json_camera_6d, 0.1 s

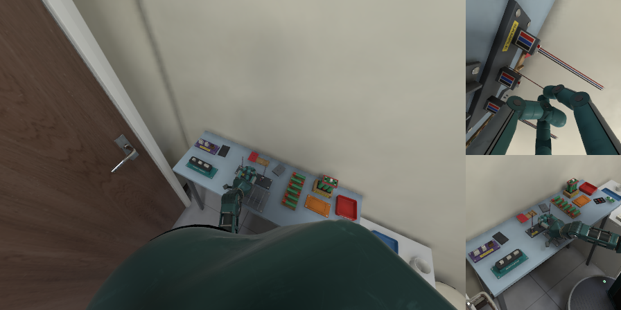R 89 76 855, 43 -66 62, 5 -66 -75, 10, tips 0 22 118, 7 4 153, -8 5 153. Base. Head -35 55. Camera 824, 0 -57 -82
{"arm": {"position": [0.089, 0.076, 0.855], "rotation": [-0.901, -0.354, 0.252, 0.052, -0.663, -0.747], "gripper": 0.010, "thumb": [0.000, 0.022, 0.118], "index": [0.007, 0.004, 0.153], "middle": [-0.008, 0.005, 0.153]}, "base": [0.000, 0.000, 0.000], "head": [-0.610, 0.960]}

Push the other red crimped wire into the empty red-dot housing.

{"arm": {"position": [0.090, 0.076, 0.855], "rotation": [-0.884, -0.383, 0.268, 0.055, -0.655, -0.753], "gripper": 0.009, "thumb": [0.000, 0.022, 0.117], "index": [0.007, 0.004, 0.152], "middle": [-0.007, 0.004, 0.152]}, "base": [0.000, 0.000, 0.000], "head": [-0.609, 0.960]}
